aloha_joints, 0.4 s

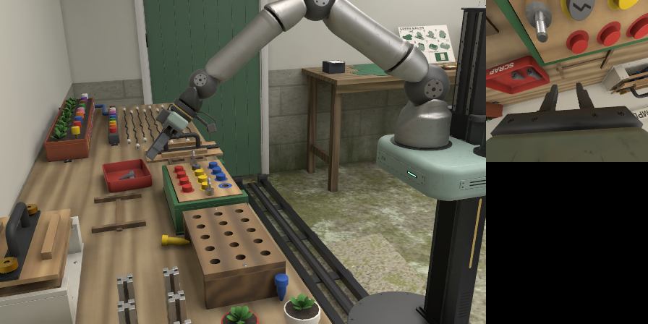R joints 17 48 13 82 22 11 -26, 789 -68 120, 67 10 -74, 3 99 17, 36. Torso joints 502. Camera 849 1090 486, -24 -91 -33, -96 26 -3
[0.291, 0.835, 0.221, 1.431, 0.386, 0.198, -0.458, 0.32, 0.502]

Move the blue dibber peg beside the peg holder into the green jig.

[-0.171, 0.742, -0.200, 1.456, 0.480, 0.441, 0.169, 0.32, 0.502]
